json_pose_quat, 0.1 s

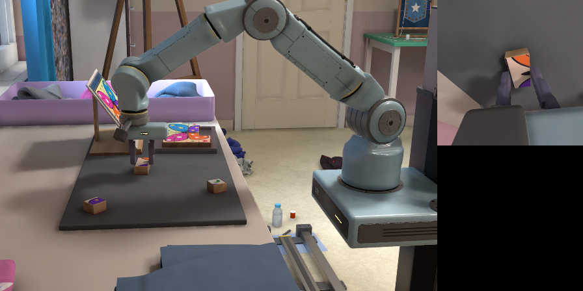R 659 26 42, 0 0 -100, -99 10 0, 31. Camera 625 1346 482, -12 -95 -30, -99 12 1
{"arm": {"position": [0.659, 0.026, 0.042], "rotation": [0.000, 0.670, -0.742, 0.001], "gripper": 0.031}}

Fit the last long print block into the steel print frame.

{"arm": {"position": [0.659, 0.025, 0.049], "rotation": [0.000, 0.670, -0.742, 0.002], "gripper": 0.026}}
